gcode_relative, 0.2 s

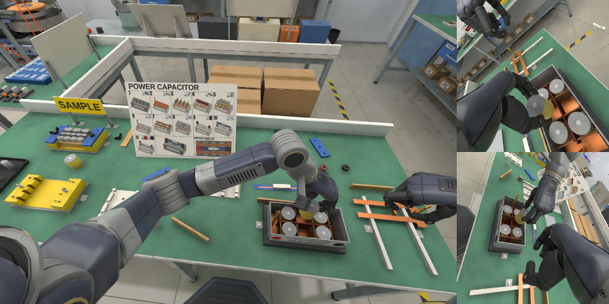R 332 -378 208, 0 0 -100, 41 91 0, 13, tips 17 27 106, 17 66 108, 6 44 74, -10 40 66, -22 40 59. L 366 -203 132, -2 0 -100, 0 100 0, 37, tips 16 -19 124, 24 -72 126, 6 -71 125, -10 -43 56, -22 -41 51. Base. Head 6 50. Camera 109 6 647, 64 7 -77, 11 -99 0

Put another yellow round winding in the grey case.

T1 G91 G1 X0.0 Y0.0 Z0.0 A0.0 B0.0 C0.0 S12.8
T2 G91 G1 X0.3 Y0.5 Z-10.5 A0.0 B0.0 C0.0 S22.4
